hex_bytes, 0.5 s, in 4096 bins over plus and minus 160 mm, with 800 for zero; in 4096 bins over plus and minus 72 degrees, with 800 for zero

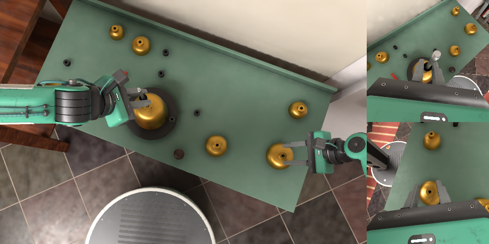R 309 985 50, -64 76 -1, -1 0 100, 38. L -95 835 183, 60 77 24, 36 1 -93, 18. Base. Camera 1081, 1 99 14, 100 -1 0

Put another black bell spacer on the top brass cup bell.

6817F399D800800800A7457580EB14800800800FF9800800800
